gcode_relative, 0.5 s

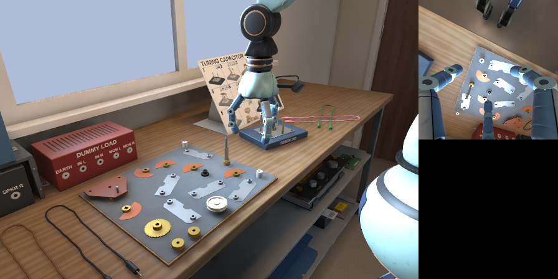R 331 76 957, -1 0 -100, 6 100 0, 94, tips 0 -60 147, 46 26 147, -46 26 147. Base. Camera -57 641 1234, 64 -65 -40, -72 -69 -3

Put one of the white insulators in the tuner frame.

G91 G1 X1.5 Y-21.4 Z-84.8 A0.1 B0.1 C-2.4 S54.0
M100 (thumb) 0.0 14.6 -3.0
M100 (index) -16.4 -9.7 -14.4
M100 (middle) 16.4 -9.7 -14.4
